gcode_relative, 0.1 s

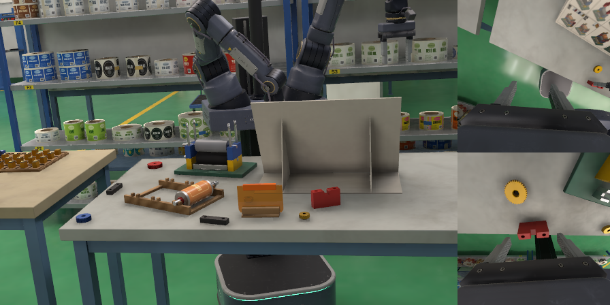R 335 -27 79, -34 7 -94, -21 -98 0, 97. L 426 375 324, 0 0 -100, 0 -100 0, 70. Base. Camera 2252 -457 565, -96 13 -26, 15 98 -8

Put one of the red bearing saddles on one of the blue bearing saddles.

T1 G91 G1 X-3.5 Y0.6 Z-9.5 A0.2 B-0.2 C0.1 S87.5
